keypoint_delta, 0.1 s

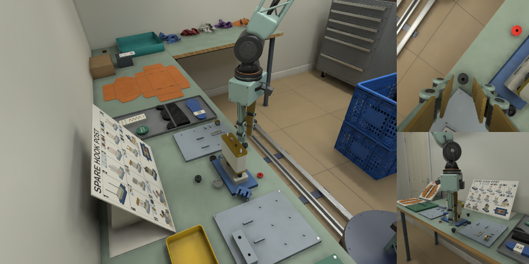R 136 581 725, 0 100 0, -63 0 -78, 38. Base. Camera 647, -5 61 79, 100 8 0

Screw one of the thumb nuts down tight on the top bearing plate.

R500514500 B500500500
